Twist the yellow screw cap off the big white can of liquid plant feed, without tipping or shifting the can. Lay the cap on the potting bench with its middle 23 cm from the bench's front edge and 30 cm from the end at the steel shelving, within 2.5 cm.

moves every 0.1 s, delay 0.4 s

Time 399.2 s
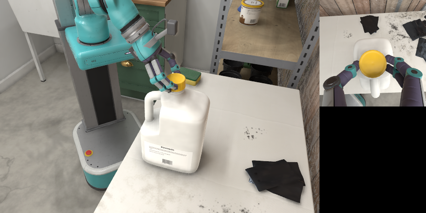C541 R508581370560577479467500406041t500472622i510527623m490527623e451534444

R501485501
R507483506500501500500
R514484512
R522489520500502500500
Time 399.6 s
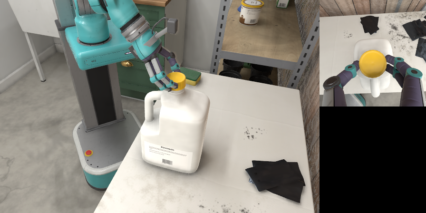C541 R508580370560577479467500406041t500472622i510527623m490527623e451534444

R530494527500503500500
R537499534500503500500
R541501538500503500500
R543503539500503500500
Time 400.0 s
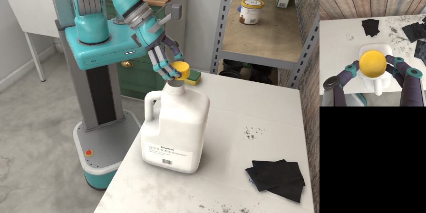C541 R512573373560577478466500406041t500472622i510527623m490527623e453530448

R542506538500503500500
R540514536500503500500
R536523533500503499500
R524538522500503499500
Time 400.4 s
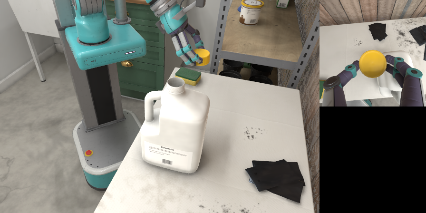C541 R525573385559577475462500408041t500472622i510527623m490527623e457525455

R512550511500503500500
R504556503500503500500
R501557501500502500500
R499557500500502500500
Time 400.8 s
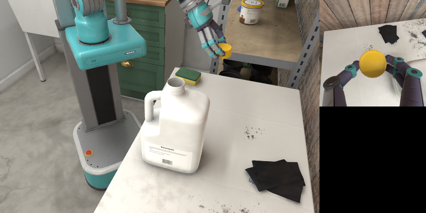C541 R542578400558577473458500409041t500472622i510527623m490527623e465523463

R499557500500502500500
R500557500500502500500
R500556500500502500500
R500552500500502500500
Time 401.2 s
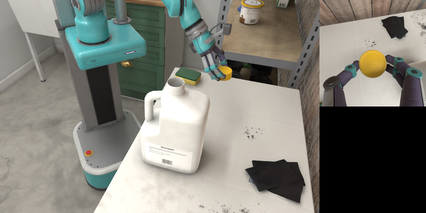C541 R545600403557577470454500411041t500472622i510527623m490527623e470528461

R500545500
R500535500
R500528499
R500521499
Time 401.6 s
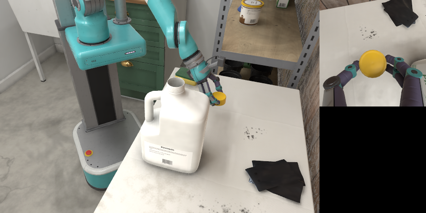C541 R545624403556577469452500412041t500472622i510527623m490527623e476539456

R500515500
R501509500
R501506500
R500504500
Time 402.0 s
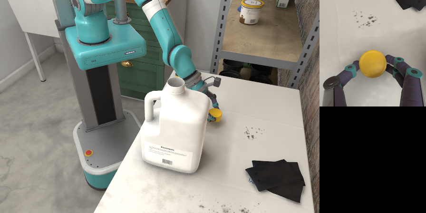C541 R545640403556577468451500413041t500472622i510527623m490527623e480549453

R500503500
hold
hold
hold
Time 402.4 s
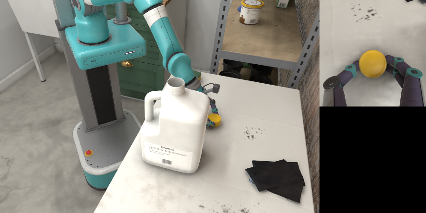C541 R545645403556577468451500413041t500472622i510527623m490527623e481553452

hold
hold
hold
hold
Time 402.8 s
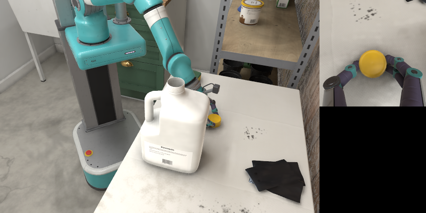C541 R545645403556577468451500413041t500472622i510527623m490527622e481553452

hold
hold
hold
hold
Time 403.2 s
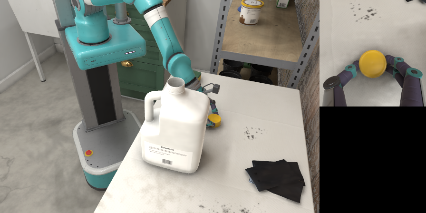C541 R545645403556577468451499413041t500472622i510527623m490527622e481553452

hold
hold
hold
hold
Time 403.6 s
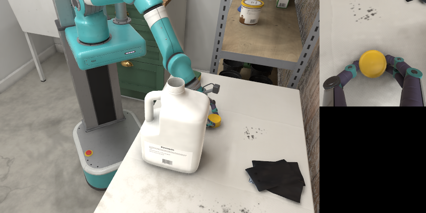C541 R545645403556577468451499413041t500472622i510527623m490527622e481553452

hold
hold
hold
Rt500506499i500495500m500496500
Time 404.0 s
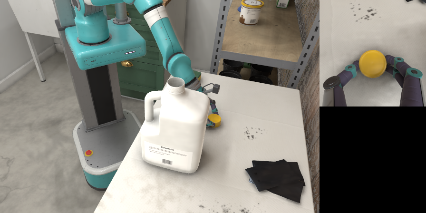C541 R545645403556577468451499413041t500472622i510527623m490527622e481553452

Rt500499500i500499500m500499500
Rt500499500i500502500m500502500
Rt500498500i500503500m500503500
Rt500497500i500504500m500505501
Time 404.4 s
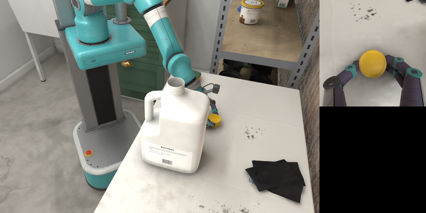C541 R545645403556577468451499413041t500472622i510527623m490527622e481553452

Rt500492500i500508500m500510501
Rt500483500i500515500m500521501
Rt500484500i500516500m500528500
Rt500489499m500528498
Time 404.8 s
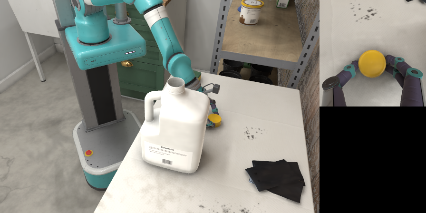C541 R545645403556577468451499413044t500469623i510529623m490527622e481553452

Rm500523497
Rt500499500m500515497
Rm500507498
R499499500m500499500
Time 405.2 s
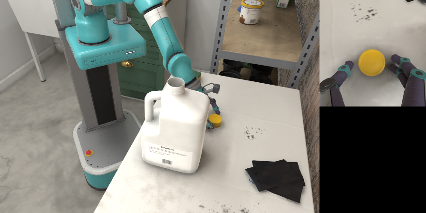C541 R545645403556576468451499413071t500455623i510542624m490539623e481553452

R499498500m500489502
R499495501m500487503
R497492502
R493484504
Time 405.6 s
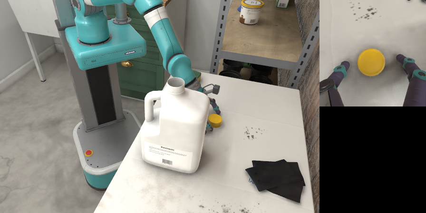C541 R545646403556577468451500413089t500451622i510547623m490562621e481554452

R490476505m500497500
R489470506
R488468507
R488470507
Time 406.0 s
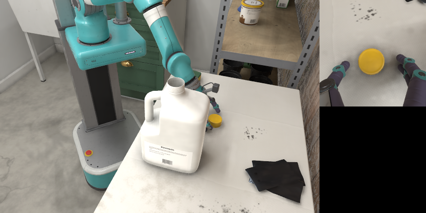C541 R545644404556577468451500413083t500451623i510547623m490551623e481552452

R490475506
R493484504
R497493502
hold
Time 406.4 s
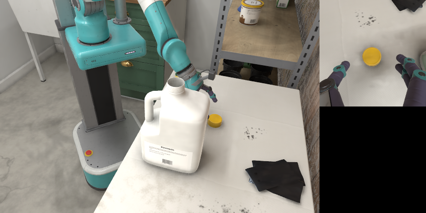C541 R540632406556577468451500413082t500451623i510547623m490547623e476541455

hold
hold
hold
hold
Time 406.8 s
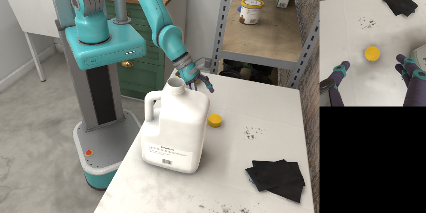C541 R537625408556577468451500413082t500451623i510547623m490547623e473534458

hold
hold
hold
hold
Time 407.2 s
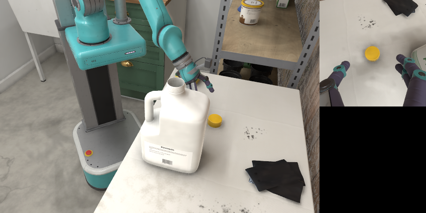C541 R537625408556577468451500413082t500451623i510547623m490547623e473534458

hold
hold
hold
hold
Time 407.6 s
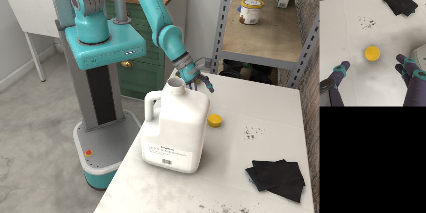C541 R537625408556577468451500413082t500451623i510547623m490547623e473534458

hold
hold
hold
hold
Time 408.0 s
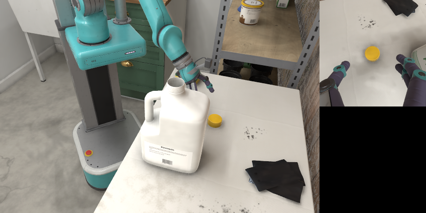C541 R537625408556577468451500413082t500451623i510547623m490547623e473534458

hold
hold
hold
hold
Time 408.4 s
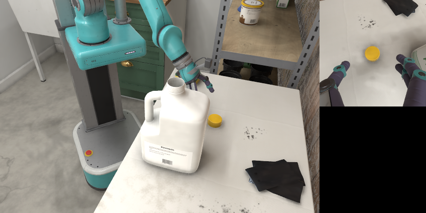C541 R537625408556577468451500413082t500451623i510547623m490547623e473534458

hold
hold
hold
hold
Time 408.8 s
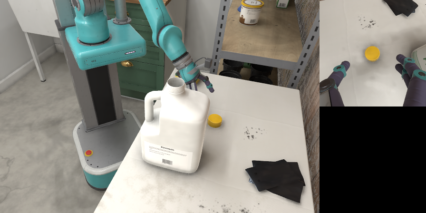C541 R537625408556577468451500413082t500451623i510547623m490547623e473534458

hold
hold
hold
hold
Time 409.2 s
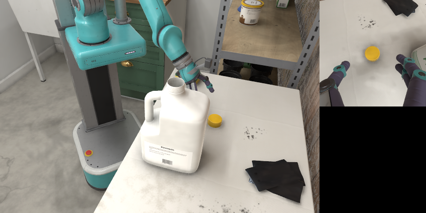C541 R537625408556577468451500413082t500451623i510547623m490547623e473534458

hold
hold
hold
hold
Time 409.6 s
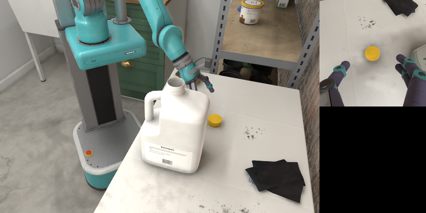C541 R537625408556577468451500413082t500451623i510547623m490547623e473534458

hold
hold
hold
hold
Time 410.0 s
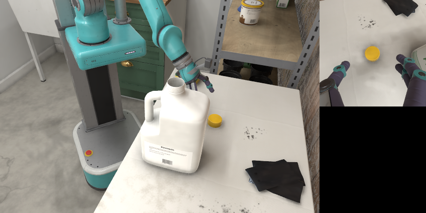C541 R537625408556577468451500413082t500451623i510547623m490547623e473534458

hold
hold
hold
hold
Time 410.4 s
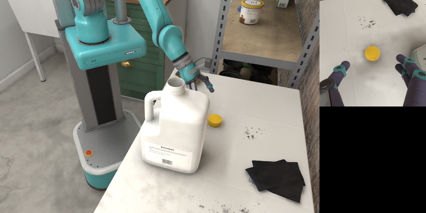C541 R537625408556577468451500413082t500451623i510547623m490547623e473534458

hold
hold
hold
hold
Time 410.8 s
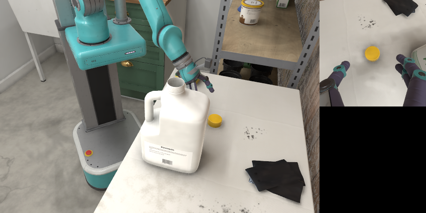C541 R537625408556577468451500413082t500451623i510547623m490547623e473534458

hold
hold
hold
hold
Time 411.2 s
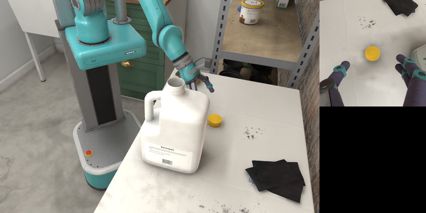C541 R537625408556577468451500413082t500451623i510547623m490547623e473534458

hold
hold
hold
hold
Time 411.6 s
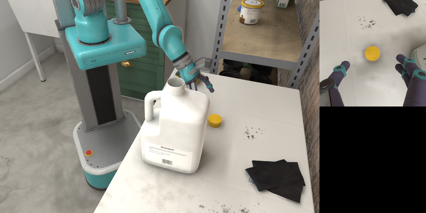C541 R537625408556577468451500413082t500451623i510547623m490547623e473534458

hold
hold
hold
hold
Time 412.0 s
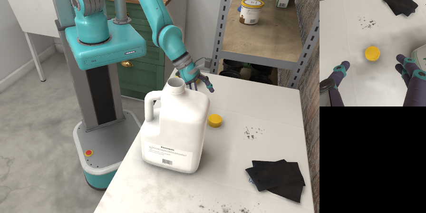C541 R537625408556577468451500413082t500451623i510547623m490547623e473534458

hold
hold
hold
hold
